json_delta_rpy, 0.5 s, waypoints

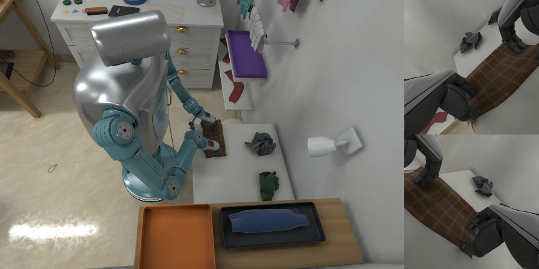R 395 -6 15, 0 -1 -100, 97 23 0, 32, tips 15 23 124, 21 71 125, 4 70 125. L 353 154 15, 1 0 -100, -97 -23 -1, 29, tips 15 -25 124, 21 -70 126, 4 -69 125. Base. Camera 357 -536 1079, -2 51 -86, 98 17 8

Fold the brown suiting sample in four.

{"right": {"position": {"x": -3.6, "y": -0.7, "z": -1.0}, "rotation": {"roll": 0.0, "pitch": 0.2, "yaw": 0.0}, "grip": 0.00, "thumb": {"thumb_x": 4.2, "thumb_y": 38.5, "thumb_z": -15.3}, "index": {"index_x": -1.0, "index_y": -24.5, "index_z": -8.3}, "middle": {"middle_x": 1.0, "middle_y": -12.8, "middle_z": -4.2}}, "left": {"position": {"x": -4.9, "y": -1.8, "z": -1.0}, "rotation": {"roll": 0.0, "pitch": 0.2, "yaw": 0.0}, "grip": 0.00, "thumb": {"thumb_x": 3.0, "thumb_y": -34.7, "thumb_z": -13.4}, "index": {"index_x": -1.3, "index_y": 23.5, "index_z": -7.6}, "middle": {"middle_x": 0.0, "middle_y": 12.8, "middle_z": -4.4}}, "base": {"forward": 0.1, "left": -0.2, "turn_left": 0.0}}
